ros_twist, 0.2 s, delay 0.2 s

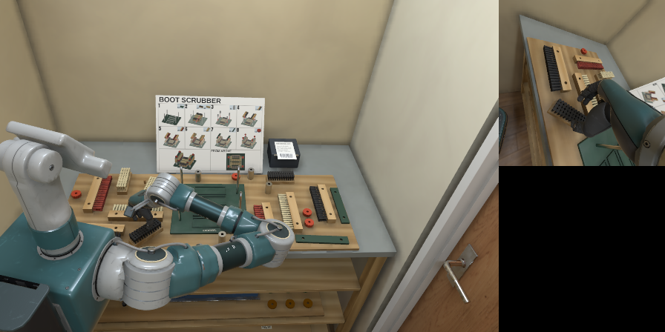R 390 15 92, -1 0 -100, 50 87 0, 42, tips 15 18 124, 23 75 126, 6 75 125, -10 40 66, -22 39 60. Base. Camera -327 -400 996, 76 10 -64, 19 -98 7

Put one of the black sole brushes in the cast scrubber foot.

twist: {linear: {x: 0.004, y: -0.001, z: -0.063}, angular: {x: -0.03, y: 0.00, z: -0.03}}
gripper: {position: 0.042}
thumb: {thumb_x: 0.000, thumb_y: 0.000, thumb_z: 0.000}
index: {index_x: 0.000, index_y: 0.000, index_z: 0.000}
middle: {middle_x: 0.000, middle_y: 0.000, middle_z: 0.000}
ring: {ring_x: 0.000, ring_y: 0.000, ring_z: 0.000}
little: {little_x: 0.000, little_y: 0.000, little_z: 0.000}
cmd_vel: {linear: {x: 0.000, y: 0.000}, angular: {z: 0.00}}
